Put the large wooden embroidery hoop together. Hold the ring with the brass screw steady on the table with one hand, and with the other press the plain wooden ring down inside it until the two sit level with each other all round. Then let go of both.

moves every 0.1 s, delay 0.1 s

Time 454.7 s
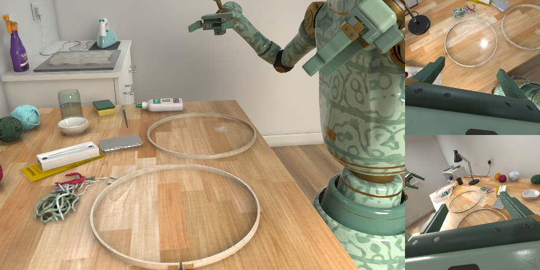C524 R502537543457512410411511544110e582574601 L547536392437575520552521583110e613549344

hold
Re504493506
Re510483514
R501499500e513476518 L501499500
Re513473518
Re512472516
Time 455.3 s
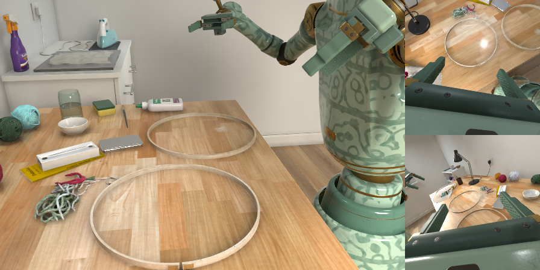C524 R502537543457512410411511544110e585568606 L547536392437575520552521583110e612549344

R500500499e510473513
Re508474511
Re507474510
Re505477508
R499502499500500500460e504479507 L498501499500500500460
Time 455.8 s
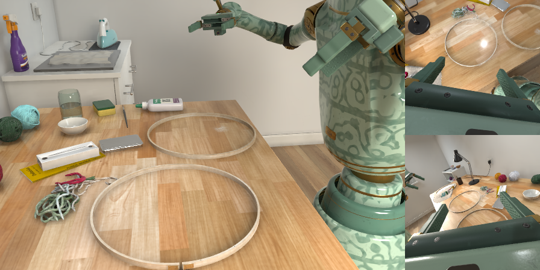C524 R502537543457512411411511544110e591553614 L547536392437575520552521583110e613549344

R492511496500502500460e499486504 L490508495502499500460
R484523494500504499460 L481518490504497501460
R477534492500507498465 L472526486505496502500
R474542491500510498500 L466531484505495502500
R476546493501513497500 L465532483506494501460
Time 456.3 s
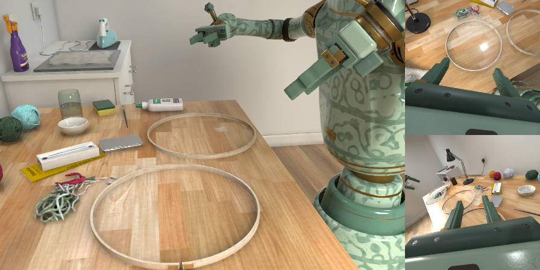C524 R494549540450513414415513551035e588546615 L537545387435572523548517586077e613557347

R480548495503516496500 L465532483507494501460
R487543497504517496500 L465532483506494502460e493526515
R493538499505517495500 L465532483506494502470e490527516
R498534503505517494500 L465532483506494502500
R502529506505517494500 L465532482506495502500
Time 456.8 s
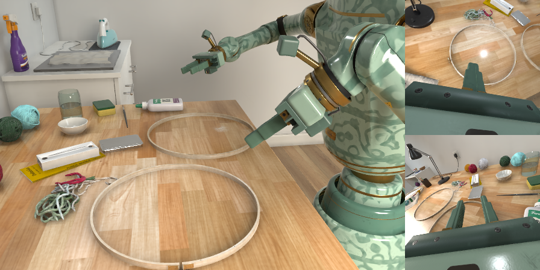C524 R486573538429523434435515575035e583543615 L517562378431568525538506592000e610570354

R505525508507517494500 L465531483506495503500
R507523511508516493500 L465531483506494503500
R508524511508515492500 L464532482506494502500e480518519
R509523510508515491500 L465532483507494502500e477516519
R509522510508515490500 L465532483507494502500e476512518
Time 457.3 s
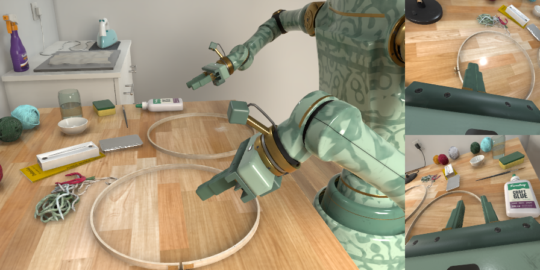C524 R489587543417540462462510592035e579538615 L496580369426562526530495595000e601580363

R509520509508513490500 L466530483506494502500e475508517
R508517508507511491500 L470526485505495502500e476505515
R506514506506509492500 L475522488504496502500
R504510504504506494500 L482515491503497501500
R503506503503504496500 L489509494502497501500
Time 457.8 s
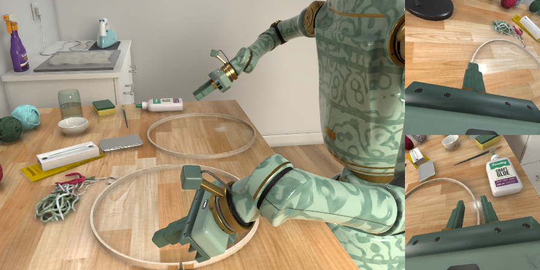C524 R493597547420558485483502599035e578548613 L480594361422557527522485596000e588584371

L495504497
hold
hold
L500499500
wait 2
L500498500
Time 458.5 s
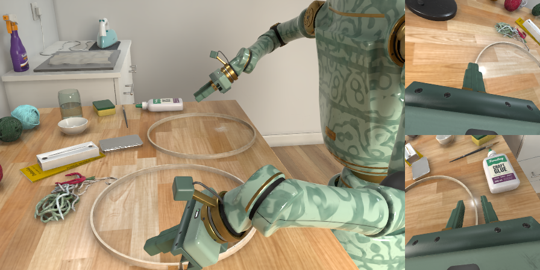C524 R494598547421560489486500599035e577550612 L477596360422556526520484597000e586584372

hold
hold
R500501500 L500500501
R497508499 L497504506
R495515499 L493509511
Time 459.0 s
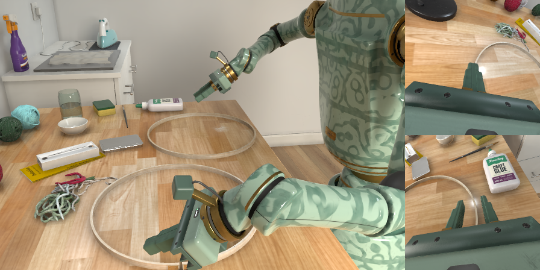C524 R494598547421560489486500599035e577550612 L477596361421556526520484597000e586584372

R495521499 L493515511
R498523499501500500500 L495518508
R499519500 L498518505
R500515500 L500514502
R501509500 L501509500
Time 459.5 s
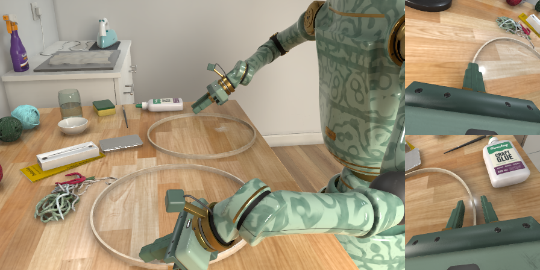C524 R492610547421560489486499599035e578559609 L474605365421556526520484597000e584587377

R501504500 L501504500
R500502500 L500502500
hold
hold
R501499500500501500465
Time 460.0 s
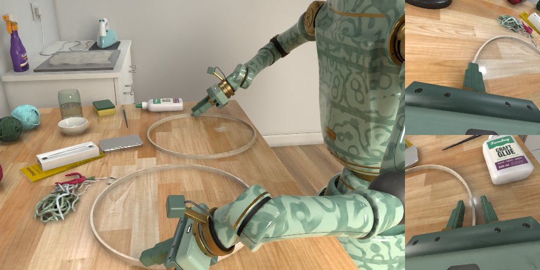C524 R492612547421560489486499599035e578561608 L474606365421556526520485597000e584587377

hold
hold
hold
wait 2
R500492499
R499484497
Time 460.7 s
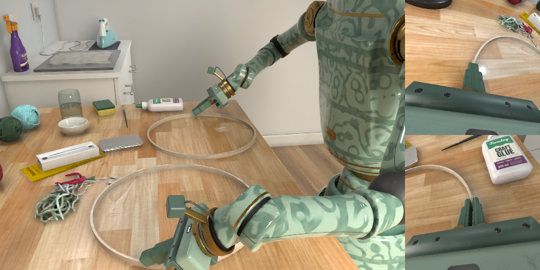C524 R492612547421560490487499599005e578561608 L474606365421556526520485597000e584587377

R499477489
R498474480501500499500
R497476468502500499500
R496479459502500500500
R495484454502500500500
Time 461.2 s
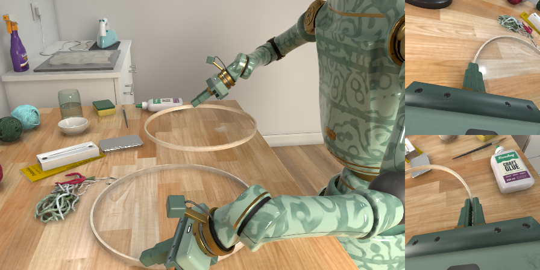C524 R491600538421561491487497599005e572565605 L474606365421556526520485597000e584587377

R495489453502500499500
R495493453
R494496452501499500500
R494498453502500500500
R495499453502500500500
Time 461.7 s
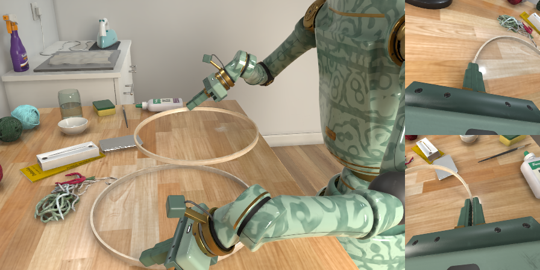C524 R488595511422562493486493599005e557584579 L474606365421556525520485597000e584587377

R495500452
R494501451501500500500
R493503452
R493505452
R493507452500499499500
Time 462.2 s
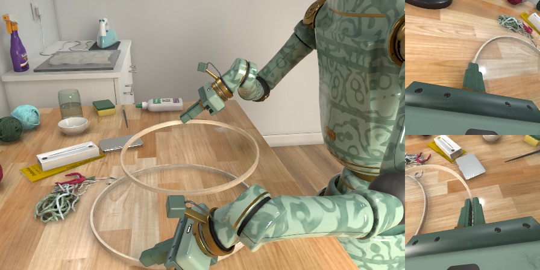C524 R485595487422562496487489599005e548589550 L474606365421556525520485597000e584587377

R493507454
R494507460
R495507468
R496506477
R496503485
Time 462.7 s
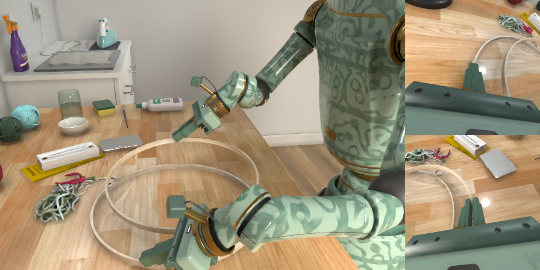C524 R481599461422563496486488598005e544586529 L474606365421556526520485597000e584587377

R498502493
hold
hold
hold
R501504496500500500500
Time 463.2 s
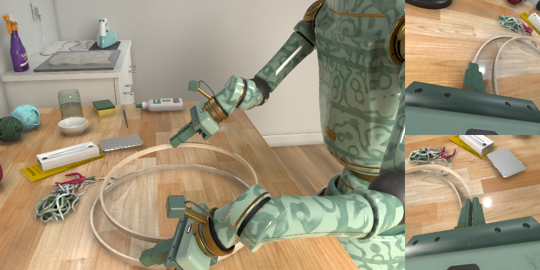C524 R480600457422563496486489598005e543584526 L474606365421556526520485597000e584587377

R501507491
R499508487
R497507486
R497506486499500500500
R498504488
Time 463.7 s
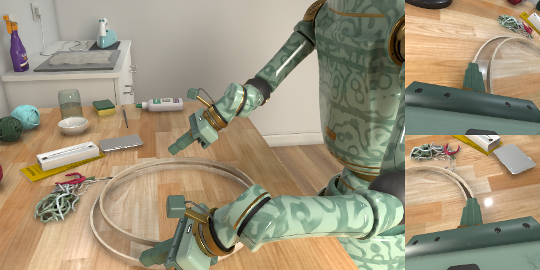C524 R480603451422563496486489598000e543583522 L474606365421556526520485597000e584587377

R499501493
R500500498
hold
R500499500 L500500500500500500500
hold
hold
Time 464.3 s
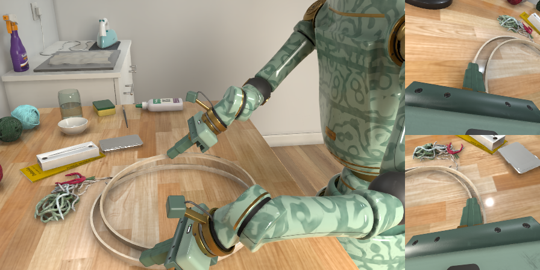C524 R479604448422563496486489598000e543582519 L474606365421556526520485597000e584587377

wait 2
R507492505499502501535 L501501501
R514484509498504501500 L501502501
R517479511498505501500
R517479512498506502500 L500502501
R513484510
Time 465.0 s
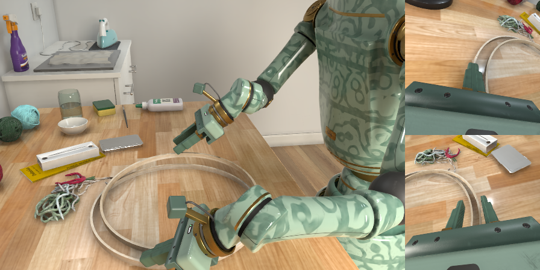C524 R484598451421562498490492599035e546585520 L474606365421556525520485597000e584587377

R509489506
R504494503500501500500
hold
hold
hold
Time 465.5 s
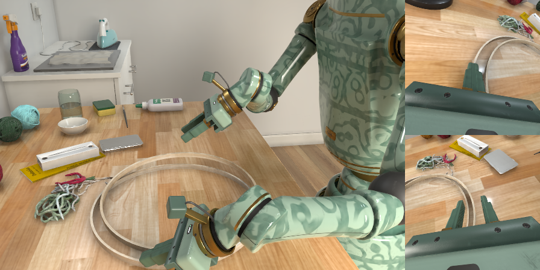C524 R488593454421561500495493600035e549587519 L474606365421555525520485597000e584587377

R495506499
R491513498
R491518499
R494520500500500499500
R498519501
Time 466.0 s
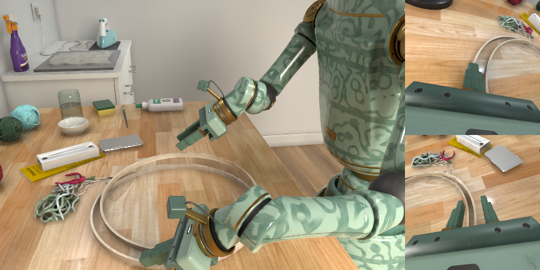C524 R485599454421561500495493600035e547586520 L474606365421555525520485597000e584587377

R500514500
R500509500
R500505500
hold
hold
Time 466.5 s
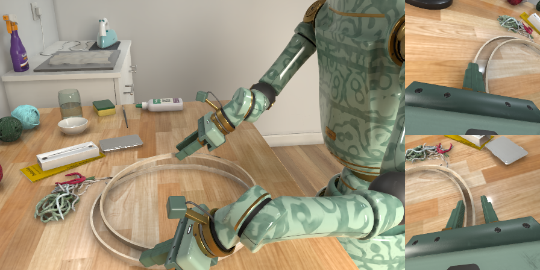C524 R484605454421561500495493600035e548587522 L474606365421555525520485597000e584587377

R500499500500500500465
hold
hold
hold
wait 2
R498496500501499500500
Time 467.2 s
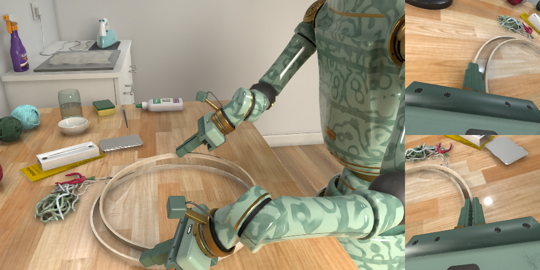C524 R484605454421561500494493600005e548587522 L474606365421555525520485597000e584587377

R496492500501498500500
R493489500501496499500
R491488500502495499500
R493489498502496499500
R497493497501497499500
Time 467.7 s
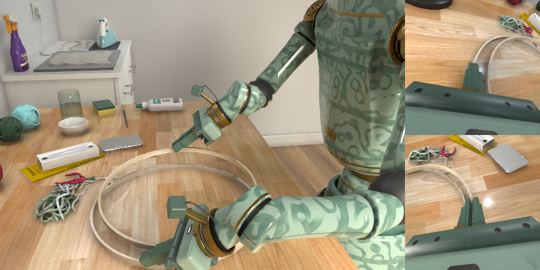C524 R482602454422562498490490599005e545585523 L474606365421555525520485597000e584587377

R498496498
hold
hold
hold
R500507496
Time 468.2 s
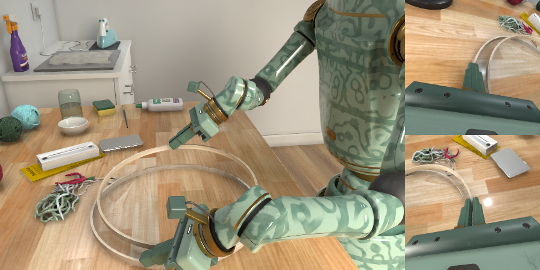C524 R480599453422563496486489598005e543583522 L474606365421555525520485597000e584587377

R500514492499500501500
R499511490
R498505489498500500500
R498504489
R499504492498500500500
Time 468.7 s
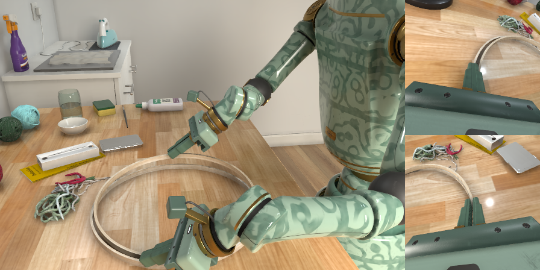C524 R479604448422562496487490599005e543582520 L474606365421555525520485597000e584587377

R500505496497500501500
R500506499497500501500
R500507500497500500500
R500506500498500500500
R500504500498500501500
